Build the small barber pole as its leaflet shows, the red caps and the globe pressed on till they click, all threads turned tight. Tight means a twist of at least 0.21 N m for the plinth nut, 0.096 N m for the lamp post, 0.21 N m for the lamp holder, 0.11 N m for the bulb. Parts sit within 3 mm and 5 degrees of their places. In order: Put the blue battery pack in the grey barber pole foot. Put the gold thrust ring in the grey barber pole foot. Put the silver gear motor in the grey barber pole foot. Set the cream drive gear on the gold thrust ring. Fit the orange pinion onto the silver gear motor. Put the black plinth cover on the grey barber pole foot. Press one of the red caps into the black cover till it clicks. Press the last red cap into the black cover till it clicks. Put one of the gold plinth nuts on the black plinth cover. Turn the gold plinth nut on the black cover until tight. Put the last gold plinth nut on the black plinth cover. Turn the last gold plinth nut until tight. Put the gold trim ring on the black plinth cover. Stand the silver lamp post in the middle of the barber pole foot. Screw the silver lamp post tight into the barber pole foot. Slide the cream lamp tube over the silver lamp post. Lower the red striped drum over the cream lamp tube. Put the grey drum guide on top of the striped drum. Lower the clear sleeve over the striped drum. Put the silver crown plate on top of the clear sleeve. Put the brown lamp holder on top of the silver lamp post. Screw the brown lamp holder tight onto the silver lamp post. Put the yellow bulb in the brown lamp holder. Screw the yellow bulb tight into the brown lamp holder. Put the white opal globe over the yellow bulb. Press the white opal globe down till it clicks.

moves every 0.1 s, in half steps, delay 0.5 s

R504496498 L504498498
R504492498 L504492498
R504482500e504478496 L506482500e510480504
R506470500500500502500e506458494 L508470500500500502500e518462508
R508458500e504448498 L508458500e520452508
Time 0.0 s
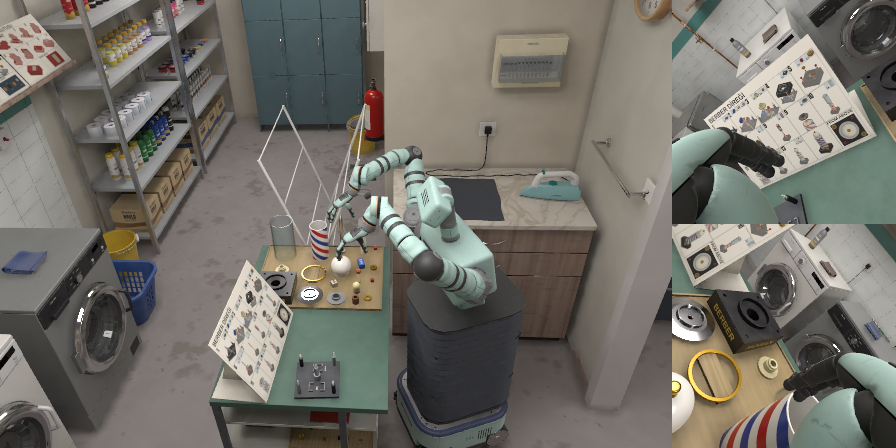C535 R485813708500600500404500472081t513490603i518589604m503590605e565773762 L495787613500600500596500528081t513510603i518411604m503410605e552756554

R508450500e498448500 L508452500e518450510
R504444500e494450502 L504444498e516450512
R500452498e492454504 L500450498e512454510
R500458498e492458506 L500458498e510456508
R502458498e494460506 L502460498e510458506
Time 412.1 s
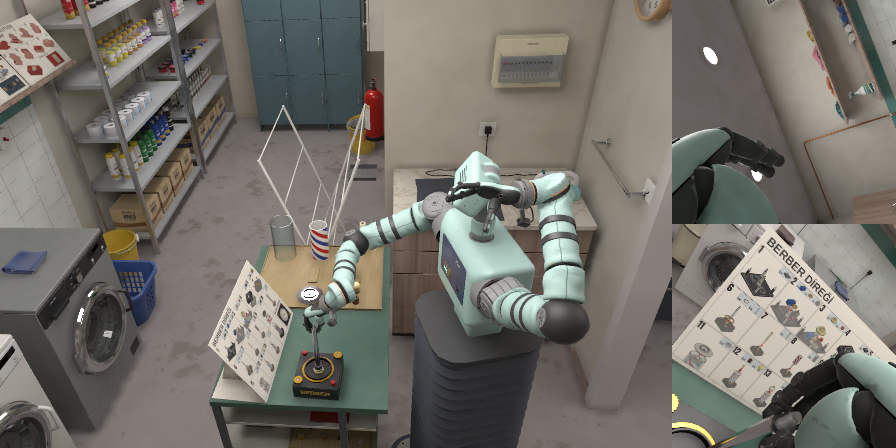C535 R462808545500600500408500539005t511530604i520550605m505544604e498772609 L557658479429521433568544442081t513510603i518411604m503410605e595691431

Rt508517493i497488495m500498499
Rt507515495i498490496
Rt503506499i499496499m500499500
R497496497t500499500i501500500m500501500
Rt500499500i500501500
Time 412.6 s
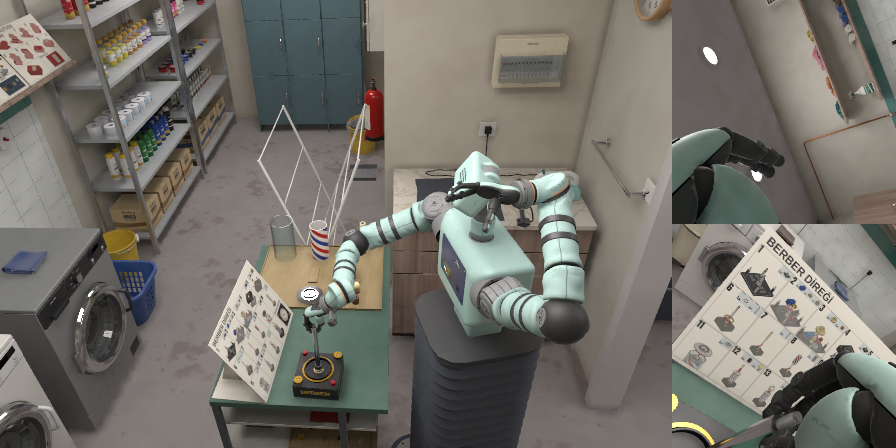C535 R462808545500600500408500539005t511530604i520550605m504544604e498772609 L557658479429521433568544442081t513510603i518411604m503410605e595691431

Rt500499500i500502500m500502500
Rt501499500i500503500m500503500
Rt501497500i500504500m500505500
Rt501497499i500502500
Rm500503500
Rm500502500
Rt500501500m500501500
R502496502498496500500t500501500m500499500
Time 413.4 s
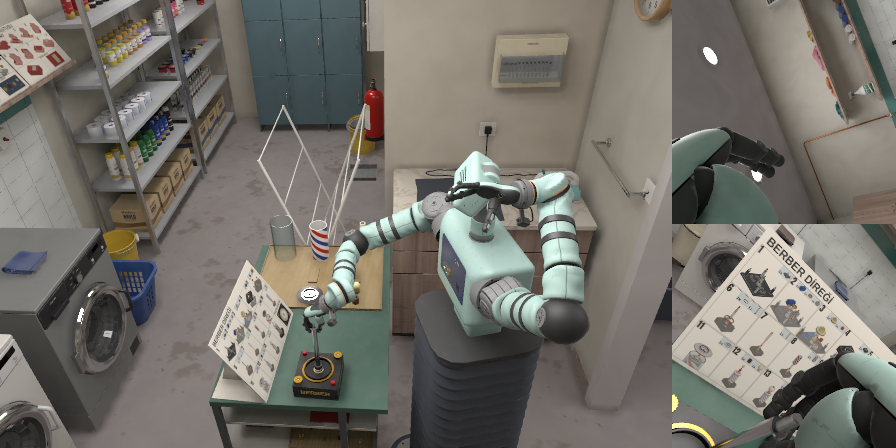C535 R462808545500600500408500539010t510527604i520553605m504546604e498772609 L557658479429521433568544442081t513510603i518411604m503410605e595691431

R502496502498490500500t501500501m500501501
R503498503500460500500
R501498504500420500500m500502500
R501496504500398500500
R503496503498394500500m501501500
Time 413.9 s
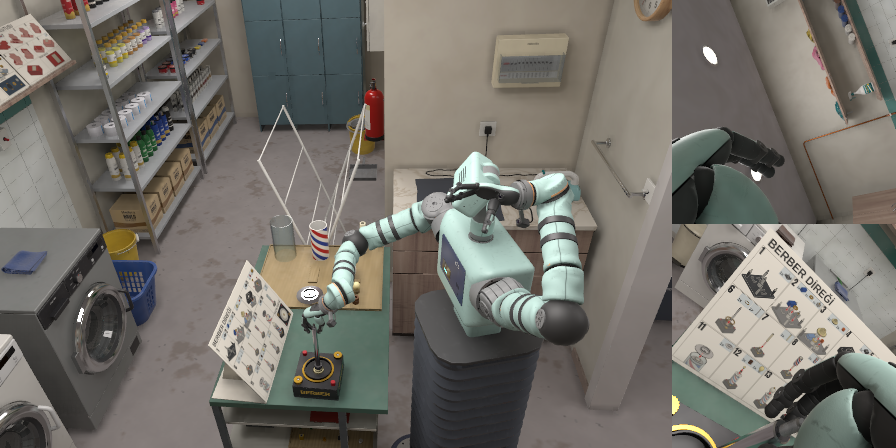C535 R462808544500600500408500539016t511524603i521555605m504551604e498772608 L557659479429521433568544442081t513510603i518411604m503410605e595691431

R503496503498394500500t501500500m501501501
R501496504498392500500m501501501
R500496502498394498500
R500496500498394498500m500501500
R498496500498394500500
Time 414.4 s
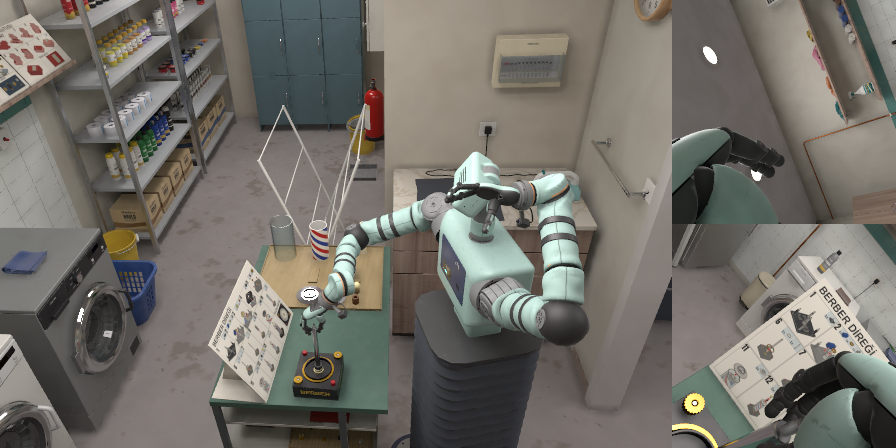C535 R462809544500600501401500488017t511524604i521555605m504552604e500772620 L557659479429521433568544442081t513510603i518411604m503410605e595691431

R498496500498394498500
R500494500498394498500
R502494500498394498500
R504496499500394498500
R504496499500394500500
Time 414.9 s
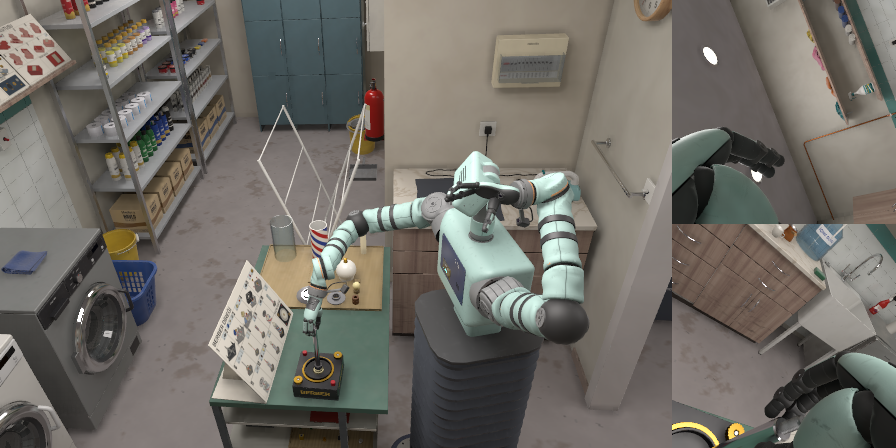C535 R462809545500600501457501409017t512524604i521555605m505554605e501768632 L557658479429521433568544442081t513510603i518411604m503410605e595691431

R504494499500394500500
R504494499502396500500
R504494499502430502500
R504494501502472502500
R503496503
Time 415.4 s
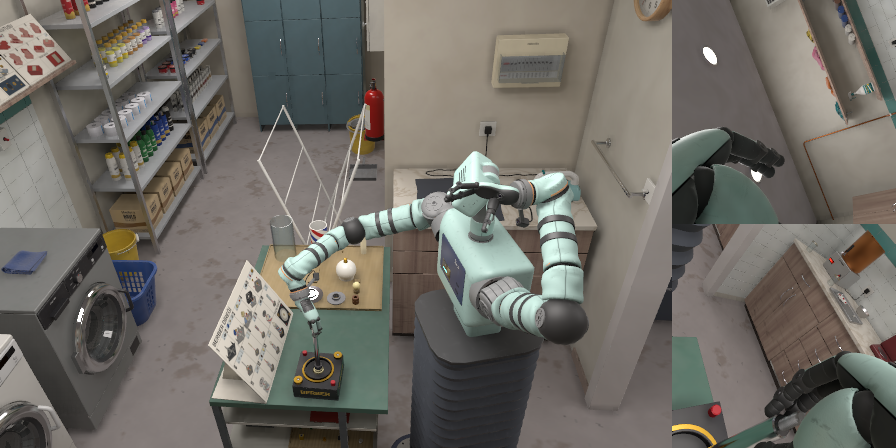C535 R462809545500600500553500415018t512524604i521555605m505554605e496765616 L557658479429521433568544442081t513510603i518411604m503410605e595691431

hold
R501498504500500500500
hold
R502496502
hold
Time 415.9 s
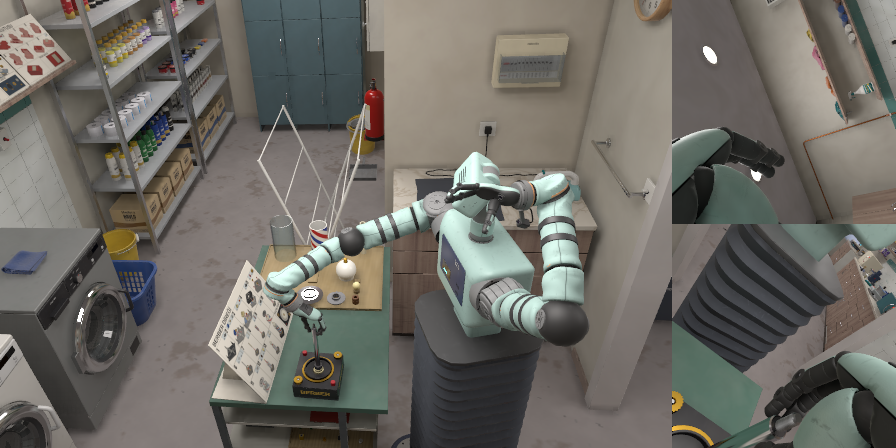C535 R462808544500600500596500471018t512524604i521555605m505554605e495759593 L557659478429521433568544442081t513510603i518411604m503410605e595691431

hold
hold
hold
Rt500504500i499495500m500496500
Rm500495500
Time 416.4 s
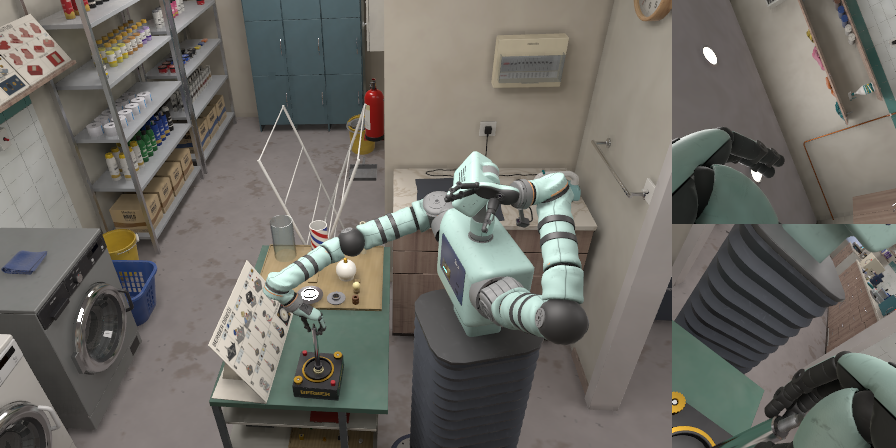C535 R462808544500600500596500471018t512524604i521555605m505554605e495758592 L557658479429521433568544442081t513510603i518411604m503410605e595691431

Rt500504500i500495500
Rt501500500i500498500m500495500
Rt500499500i500499500m500497500
Rt501507498i499496499m500498499
Rt501514495i499493497m500496497
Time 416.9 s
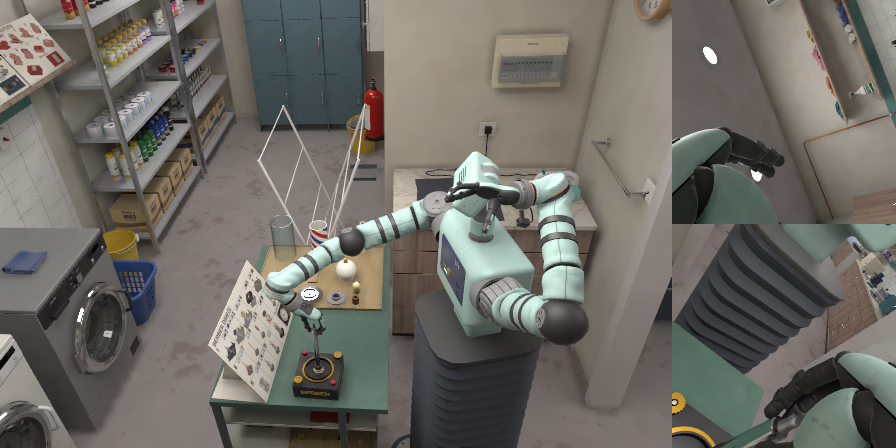C535 R462808544500600500596500471014t512526604i520553605m505553605e495758593 L557658479429521433568544442081t513510603i518411604m503410605e595691431

Rt501515495i499493497
Ri499493498m500495498
R502496502500502500500
R502496502500506500500i498492498
R503496503500510500500t502512496m499494497
R503498503500526500500
R502498502500562500500
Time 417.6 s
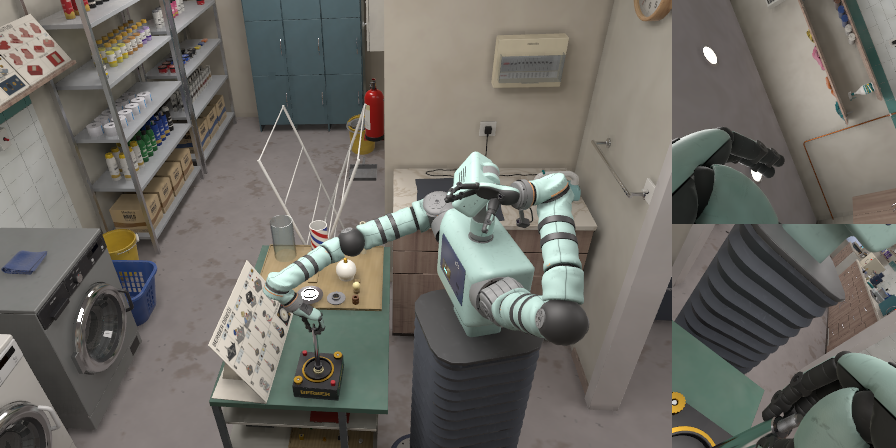C535 R462808544500600500596500471008t512529604i521550605m505549605e495758593 L557658479429521433568544442081t513510603i518411604m503410605e595691431

R503496503498592502500t503513496m500495498
R503498503498604500500t503516495i498491497
R503498503498606500500t503517494i498490496m500495498
R503498503498604500500t503518493m500494497
R502498502498604500500
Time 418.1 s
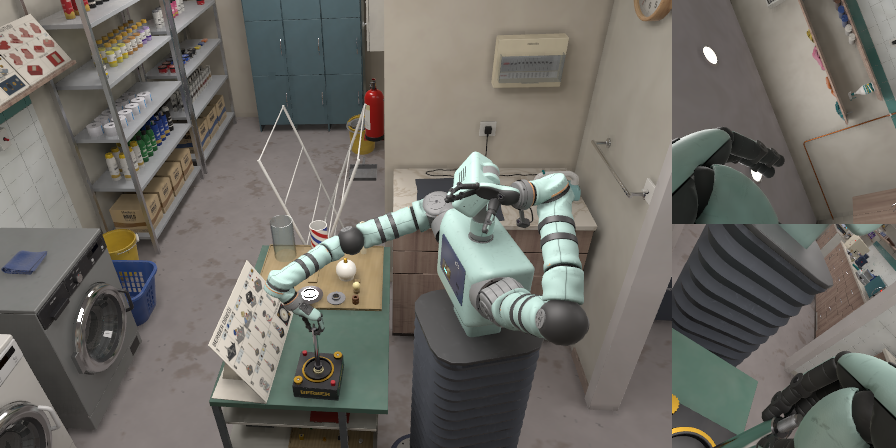C535 R462808544500600501589500455008t512528604i520550606m505548604e494760596 L557658479429521433568544442081t513510603i518411604m503410605e595691431

R502498502498604500500
R504498501498604500500e513496542
R504498499498604500500
R504498499498604500500
R502498500500606500500
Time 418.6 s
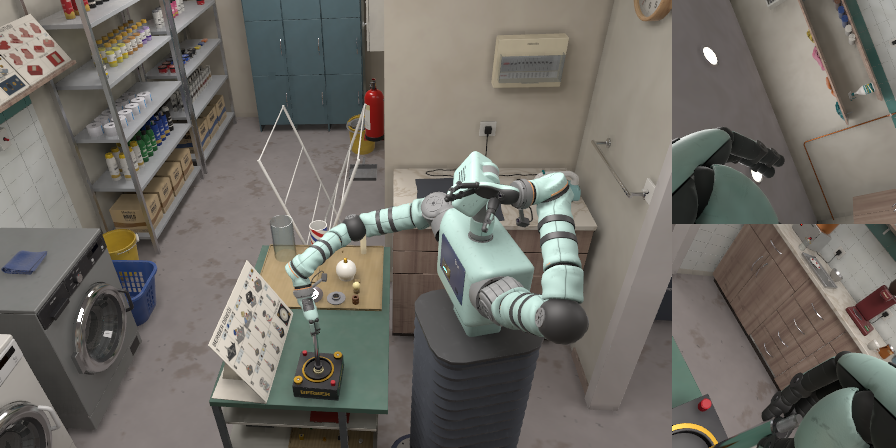C535 R462808545500600501513501401007t511529604i520550605m505548605e498767623 L557658479429521433568544442081t513510603i518411604m503410605e595691431

R502498498500606500500
R502498498500606502500t506517494
R502498498502606502500
R500498498502604502500
R500498498502588502500
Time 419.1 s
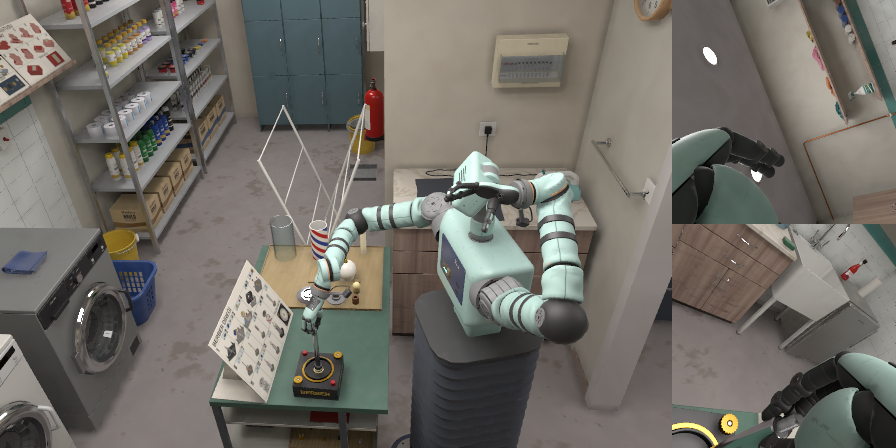C535 R462809545501600500424501435007t511529604i521549605m505549605e501766632 L557658479429521433568544442081t513510603i518411604m503410605e595691431

R500496498502548502500
hold
hold
hold
R500498502500500500500
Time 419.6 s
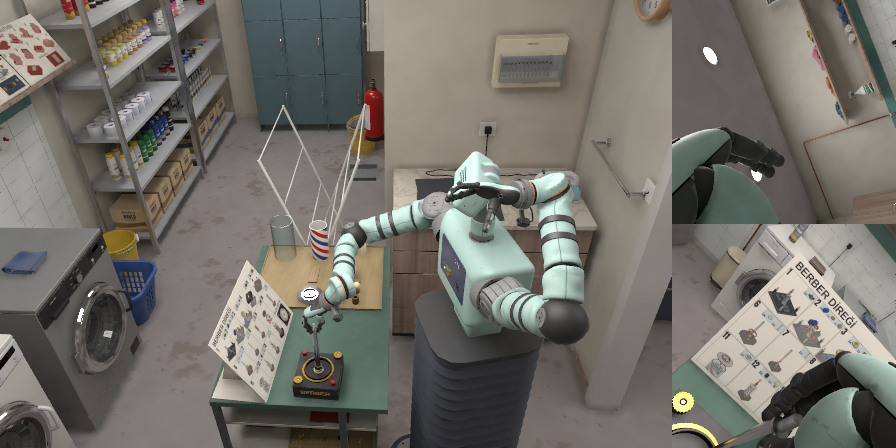C535 R462809545500600499404501527008t511529604i520549605m505549605e497769615 L557658479429521433568544442081t513510603i518411604m503410605e595691431

hold
hold
hold
Rt504513496i498493498m500495498
R500498500t501504499i499498499m500498499
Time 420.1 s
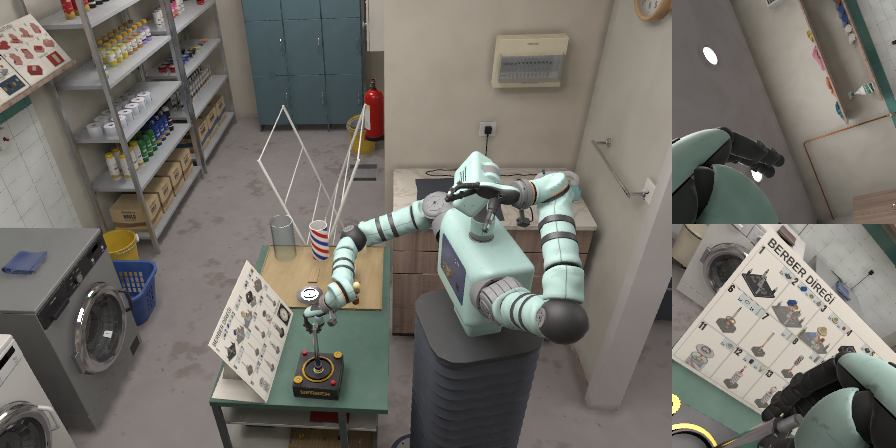C535 R462809545500600499408500539008t511529604i520549605m505549605e496768610 L557658479429521433568544442081t513510603i518411604m503410605e595691431

R500496498502500500500t500499500i500501500m500501500
Rt500499500i500501500m500502500
R500498500t501498500i500502500m500502500
Rt501498500i500503500m500502500
Rt501498500m500503500
Rm500502500
Ri500502500
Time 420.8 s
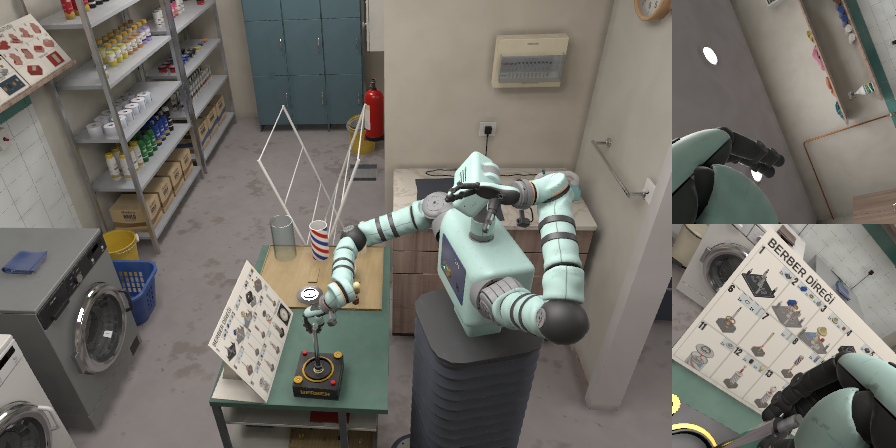C535 R462808545500600500408500539010t511528604i520550605m505549605e496768609 L557658479429521433568544442081t513510603i518411604m503410605e595691431

R503496503500496500500t501500500i500501500m500501500
R503496503500482500500
R502498502498446500500
R500498502498412500500
R501496506500396500500
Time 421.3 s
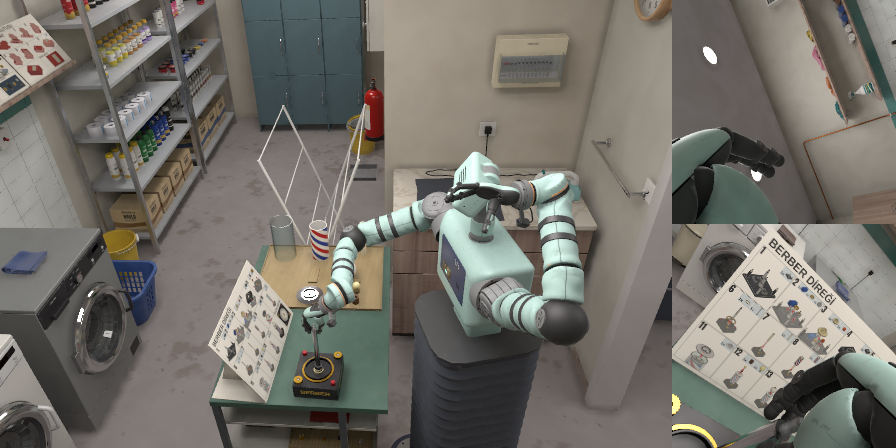C535 R462809544500600500408500539016t511525604i520553605m505553605e496768609 L557659479429521433568544442081t513510603i518411604m503410605e595691431

R501496506500394500500
R503498503498394500500
R502496502496392501500
R500496502498394498500
R498496502498394498500
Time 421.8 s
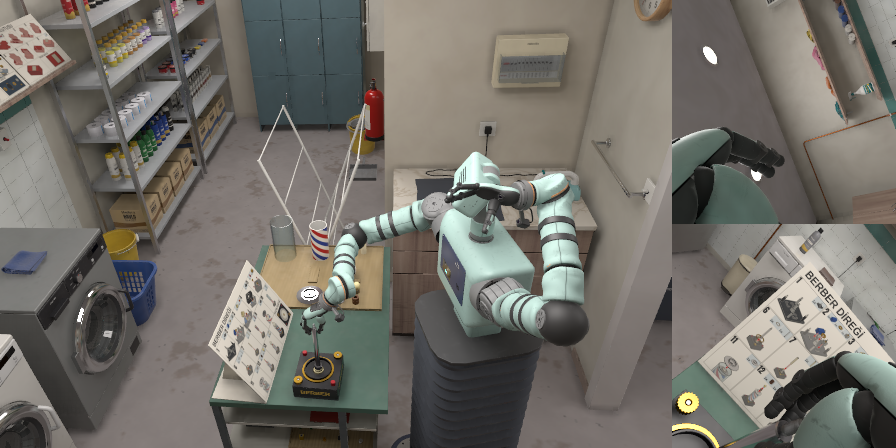C535 R462809544501600500400501502017t512525604i520554605m505554605e498770618 L557659478429521433568544442081t513510603i518411604m503410605e595691431

R498496500498394500500
R500494500498394500500
R502496500498394498500
R502496500500394498500
R504496499500394498500
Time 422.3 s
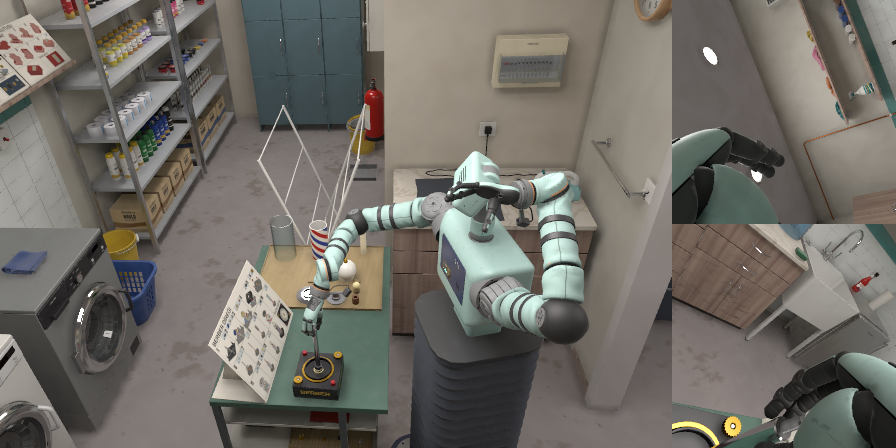C535 R462809545500600501445501416017t512525604i520554605m505554605e501766632 L557658479429521433568544442081t513510603i518411604m503410605e595691431

R504494499500394498500
R504494499502394500500
R504496499502404502500
R502496500502442502500
R502496502502480502500
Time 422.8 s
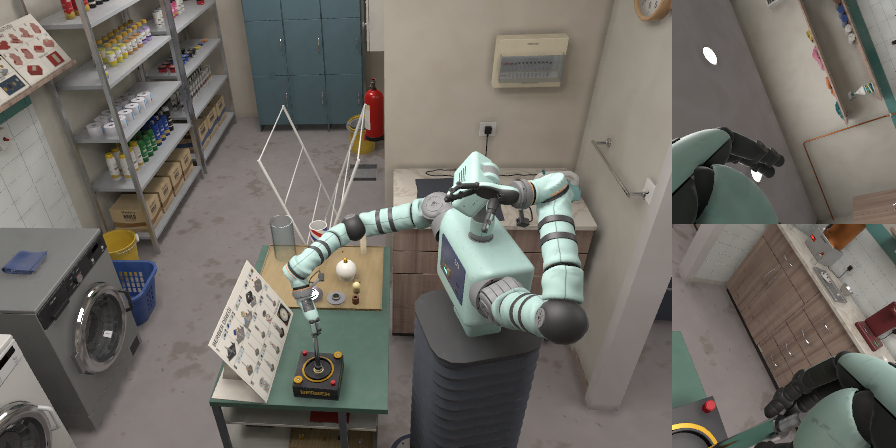C535 R462809545499600500541500409017t512525604i520554605m505554605e497765620 L557658479429521433568544442081t513510603i518411604m503410605e595691431

hold
hold
R503496505500500500500
Ri500499500
Rt500504500i500495500m500496500
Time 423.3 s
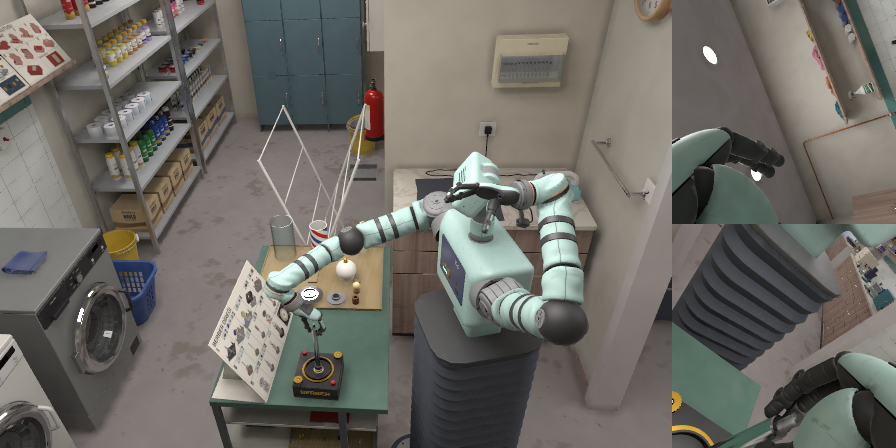C535 R462809544500600499595500470017t512525604i520554605m505554605e494758594 L557659478429521433568544442081t513510603i518411604m503410605e595691431

R502498500
Rt500504500i500494500m500496500
R503496503500504500500t500499500i499497500m500496500
R503496503500508500500i499499499m500496500
R503498503500512500500i499500499m500495500
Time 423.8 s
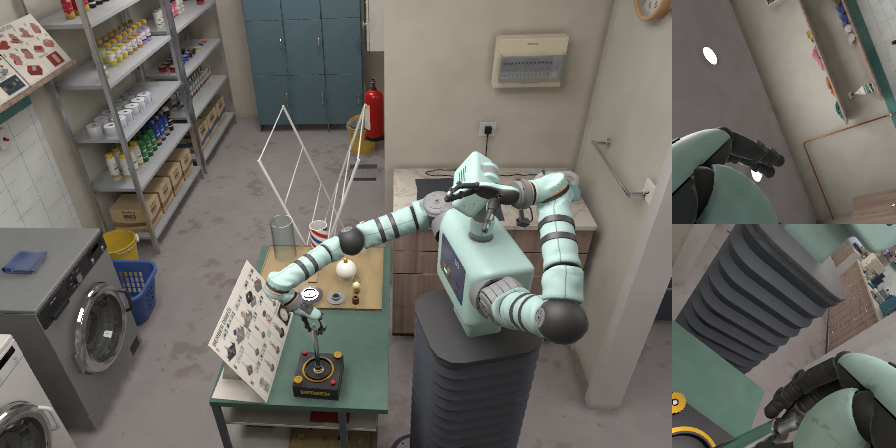C535 R462808545500600500596500472017t512525604i520554605m505554605e494758593 L557658479429521433568544442081t513510603i518411604m503410605e595691431

R501498504500536500500t501507498i499495498m500499499
R500498502500574500500t502515496i499492498m500497498
R501498504500598500500t502521493i498489497m499494496
R501498506498604500500
R501498504498604500500i498489496m499493496
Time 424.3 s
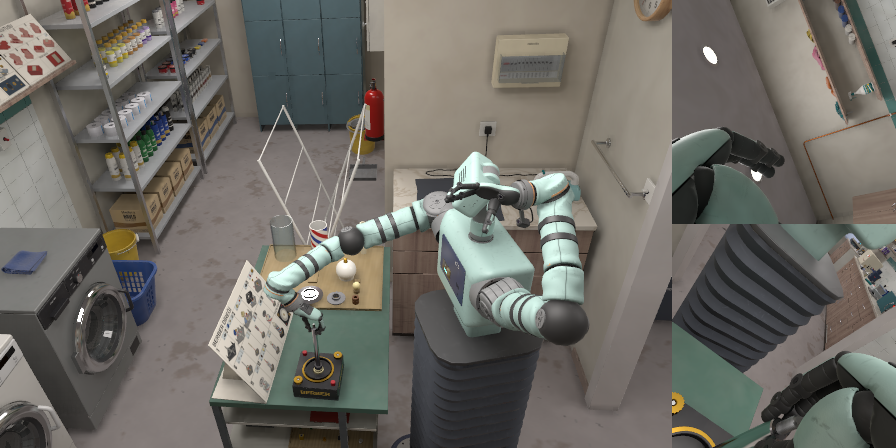C535 R462808544500600500595500469011t512525605i520550606m505549605e494758594 L557658479429521433568544442081t513510603i518411604m503410605e595691431

R502498502498606500500t504518494
R502498502498606500500
R502498502496604501500
R502498502496604501500
R504498501498604500500t506517493
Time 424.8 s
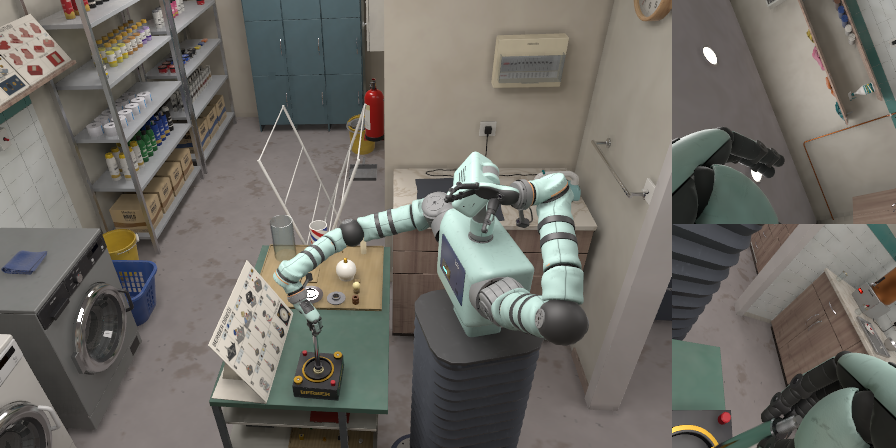C535 R462808544500600501554501416007t511529604i520549606m505548605e496764615 L556658479429521433568544442081t513510603i518411604m503410605e595691431

R504498499500606500500
R502498500500606500500
R502498500498606502500
R503498497500606502500
R502498498502606502500t506517494i496488496m501495498
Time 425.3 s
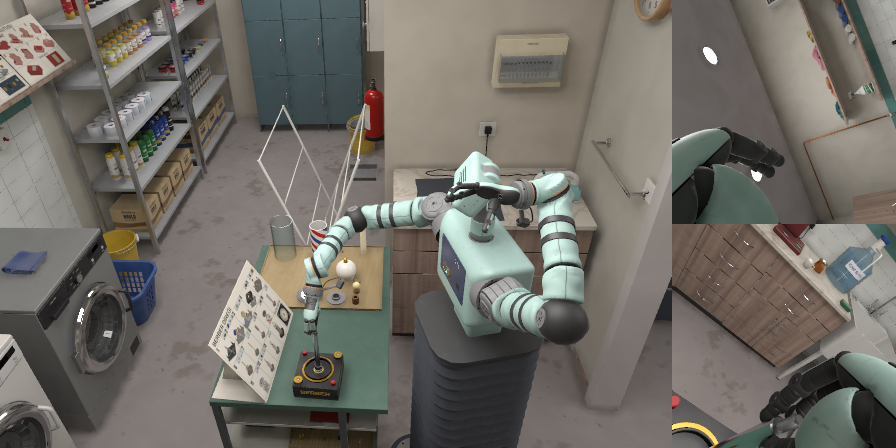C535 R462809545500600501459501409006t510529604i522548606m504547604e500763633 L557658479429521433568544442081t513510603i518411604m503410605e595691431

R502498498502604502500
R502496498502576502500
R500496498502534502500
hold
hold
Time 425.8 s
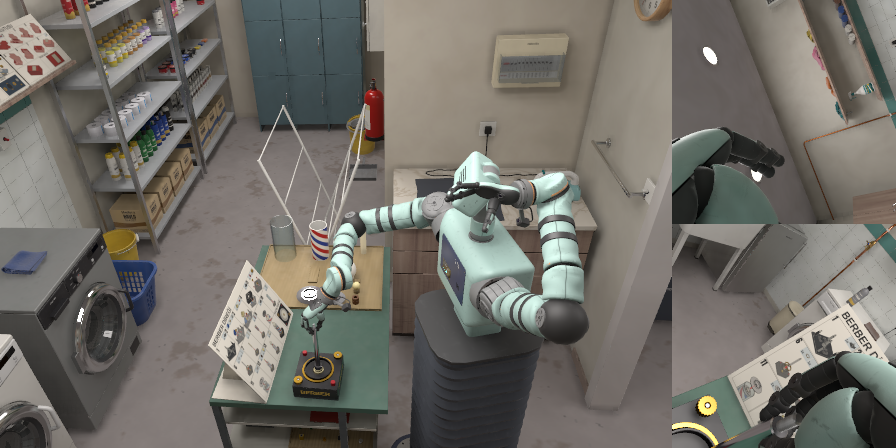C535 R462809545501600499401501485006t511529604i522548606m504547604e497765623 L557658479429521433568544442081t513510603i518411604m503410605e595691431

R500498502t507518493i496487494
hold
hold
hold
hold
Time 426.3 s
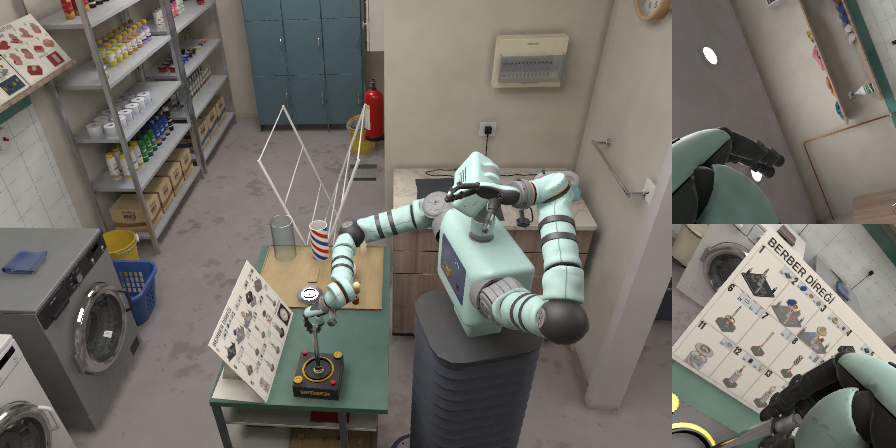C535 R462809545500600500408500539006t510529604i521549606m505547604e495764610 L557658479429521433568544442081t513510603i518411604m503410605e595691431

hold
hold
hold
Rt507516494i498488495m500496498
Rt503508498i499494498m500498499
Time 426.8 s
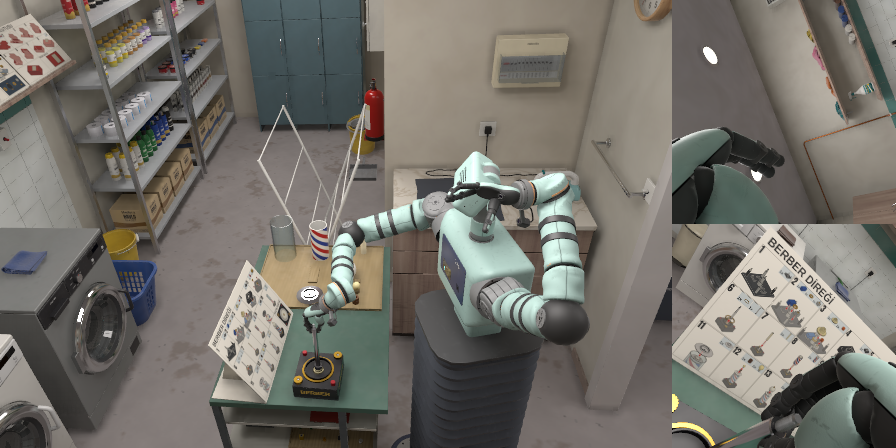C535 R462809545500600500408500538006t511529604i520549606m505546604e495764610 L557658479429521433568544442081t513510603i518411604m503410605e595691431

R500498498t500499500i499500500m500501500
Ri499501500
Rt500499500i499502500m500502500
R502498498t501498500i500502500m500502500
Rt501497500i500504500m500504500
Rt501497500m500504500
hold
Rt500500499
Rt501501500i500501500
R503496503500498500500m500501500
